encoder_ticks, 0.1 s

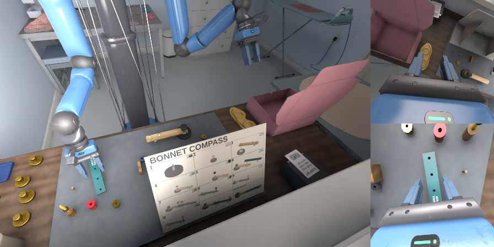R joints 23 -9 100 7 -72 159, 432 -333 60, 34 -1 -94, -5 -100 -1, 51. L joints 40 4 135 25 -107 154, 444 408 346, 61 0 -79, 0 -100 0, 45. Torso joints 752. Base. Camera 855 -206 689, -54 38 -75, 53 85 4
2306,1947,3184,2130,1224,3861,51,2506,2092,3586,2327,832,3798,45,752,0,0,2048

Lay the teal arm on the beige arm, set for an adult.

2305,1948,3178,2130,1230,3860,51,2507,2092,3586,2328,832,3798,45,752,0,0,2048
